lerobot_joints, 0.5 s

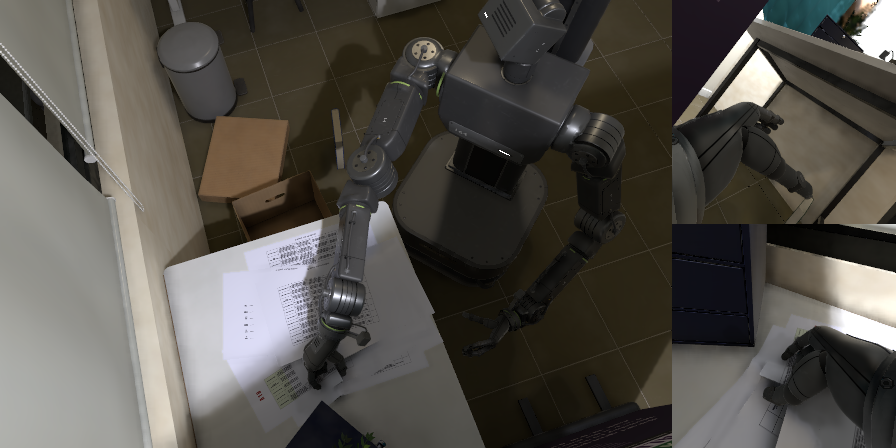R joints 86 -3 -67 24 48 -52 71, 786 -28 707, 25 45 -86, 87 -49 0, 29, tips 14 10 105, 13 68 106, 6 37 61, -9 34 53, -18 33 48. L joints -5 27 -20 75 1 39 101, 475 184 445, 44 -90 0, -87 -43 -24, 81, tips 13 10 103, 18 -89 104, 3 -89 105, -11 -90 102, -24 -88 86. Torso joints 391. Camera 881 112 1870, -32 -25 -91, -53 85 -5
{"right_j1.pos": 85.6, "right_j2.pos": -2.9, "right_j3.pos": -67.0, "right_j4.pos": 24.0, "right_j5.pos": 48.3, "right_j6.pos": -51.6, "right_j7.pos": 71.1, "right_grip.pos": 37, "right_thumb_x.pos": 13.8, "right_thumb_y.pos": 10.5, "right_thumb_z.pos": 104.6, "right_index_x.pos": 13.0, "right_index_y.pos": 68.3, "right_index_z.pos": 105.8, "right_middle_x.pos": 5.6, "right_middle_y.pos": 36.8, "right_middle_z.pos": 60.7, "right_ring_x.pos": -8.5, "right_ring_y.pos": 33.8, "right_ring_z.pos": 53.4, "right_little_x.pos": -17.9, "right_little_y.pos": 32.9, "right_little_z.pos": 47.9, "left_j1.pos": -5.4, "left_j2.pos": 26.6, "left_j3.pos": -20.2, "left_j4.pos": 75.2, "left_j5.pos": 0.6, "left_j6.pos": 38.8, "left_j7.pos": 101.0, "left_grip.pos": 100, "left_thumb_x.pos": 12.6, "left_thumb_y.pos": 10.3, "left_thumb_z.pos": 103.3, "left_index_x.pos": 17.8, "left_index_y.pos": -89.0, "left_index_z.pos": 104.3, "left_middle_x.pos": 3.3, "left_middle_y.pos": -89.5, "left_middle_z.pos": 105.3, "left_ring_x.pos": -10.6, "left_ring_y.pos": -90.1, "left_ring_z.pos": 102.1, "left_little_x.pos": -23.6, "left_little_y.pos": -87.9, "left_little_z.pos": 85.8, "t1.pos": 390.7}

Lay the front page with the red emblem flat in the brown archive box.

{"right_j1.pos": 87.5, "right_j2.pos": 1.0, "right_j3.pos": -71.6, "right_j4.pos": 33.2, "right_j5.pos": 50.6, "right_j6.pos": -56.0, "right_j7.pos": 76.5, "right_grip.pos": 52, "right_thumb_x.pos": 12.9, "right_thumb_y.pos": 2.6, "right_thumb_z.pos": 104.4, "right_index_x.pos": 12.8, "right_index_y.pos": 76.2, "right_index_z.pos": 105.9, "right_middle_x.pos": 5.6, "right_middle_y.pos": 36.8, "right_middle_z.pos": 61.8, "right_ring_x.pos": -8.5, "right_ring_y.pos": 33.6, "right_ring_z.pos": 55.9, "right_little_x.pos": -17.9, "right_little_y.pos": 32.9, "right_little_z.pos": 49.7, "left_j1.pos": -5.4, "left_j2.pos": 26.7, "left_j3.pos": -20.3, "left_j4.pos": 75.1, "left_j5.pos": 0.8, "left_j6.pos": 38.9, "left_j7.pos": 100.8, "left_grip.pos": 100, "left_thumb_x.pos": 12.6, "left_thumb_y.pos": 10.3, "left_thumb_z.pos": 103.3, "left_index_x.pos": 17.8, "left_index_y.pos": -89.0, "left_index_z.pos": 104.3, "left_middle_x.pos": 3.3, "left_middle_y.pos": -89.5, "left_middle_z.pos": 105.3, "left_ring_x.pos": -10.6, "left_ring_y.pos": -90.1, "left_ring_z.pos": 102.1, "left_little_x.pos": -23.6, "left_little_y.pos": -87.9, "left_little_z.pos": 85.8, "t1.pos": 390.9}
